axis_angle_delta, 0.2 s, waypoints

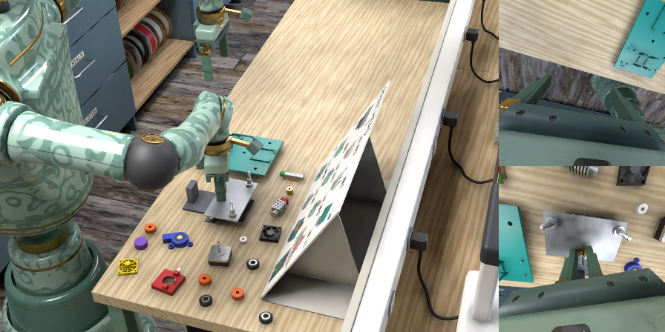R 444 -56 43, 0 0 -100, 0 -100 0, 17. L 432 317 151, 1 0 -100, -29 -96 0, 110. Base. Camera 563 -1274 1055, -3 79 -61, 100 -1 -6

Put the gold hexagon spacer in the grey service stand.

right position: -0.1 0.0 0.0; gripper: 3.2
left position: 0.0 0.0 0.0
base: 0.0 0.0 0.0
